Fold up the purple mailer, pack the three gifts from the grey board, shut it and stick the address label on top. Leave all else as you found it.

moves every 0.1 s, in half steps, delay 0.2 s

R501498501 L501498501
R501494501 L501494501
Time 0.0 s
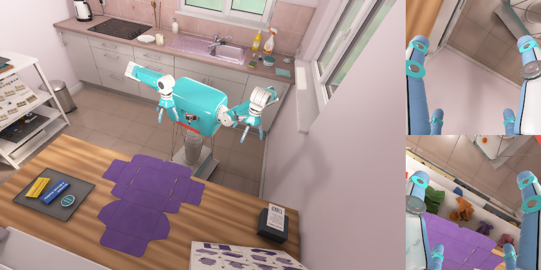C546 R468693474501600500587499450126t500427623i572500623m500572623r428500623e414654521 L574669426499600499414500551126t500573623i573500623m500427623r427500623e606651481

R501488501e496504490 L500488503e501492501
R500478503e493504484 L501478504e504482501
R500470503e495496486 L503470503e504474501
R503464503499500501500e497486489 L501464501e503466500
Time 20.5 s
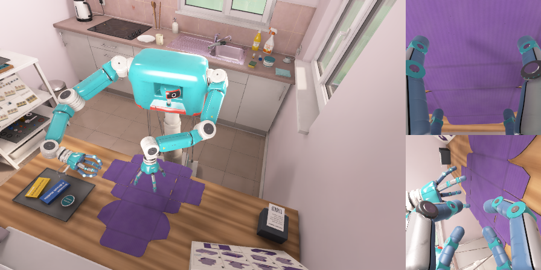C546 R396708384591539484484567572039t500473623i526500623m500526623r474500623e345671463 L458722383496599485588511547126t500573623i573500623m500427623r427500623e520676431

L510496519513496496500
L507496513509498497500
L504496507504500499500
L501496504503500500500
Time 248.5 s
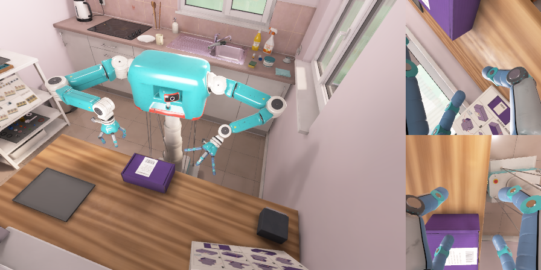C546 R404701427500600500586500550083t500452624i548500623m500548623r452500623e339651460 L516707400442556441515579560035t500524623i595500610m500476623r404500609e610650456

hold
hold
hold
hold
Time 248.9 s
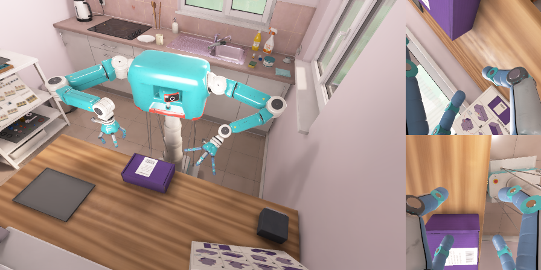C546 R404701427500600500586500550083t500452624i548500623m500548623r452500623e339651460 L516707400442556441515579560035t500524623i595500610m500476623r404500609e610650456

hold
hold
hold
hold
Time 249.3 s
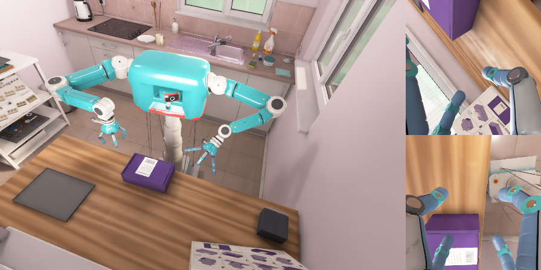C546 R404701427500600500586500550083t500452624i548500623m500548623r452500623e339651460 L516707400442556441515579560035t500524623i595500610m500476623r404500609e610650456

done
